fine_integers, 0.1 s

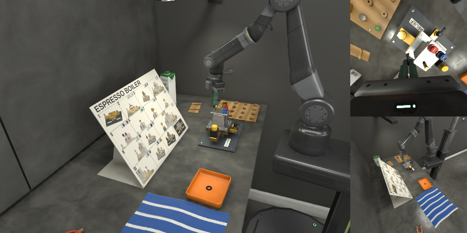R 501 -44 159, 1 0 -100, -76 65 0, 4. Base. Camera 86 998 664, 47 -75 -46, -86 -51 -4
50131,-4379,15889,-13058,28475,2,423,0,0,0

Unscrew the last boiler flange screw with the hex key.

50127,-4411,15530,-12759,28618,12,0,-15,-10,-1
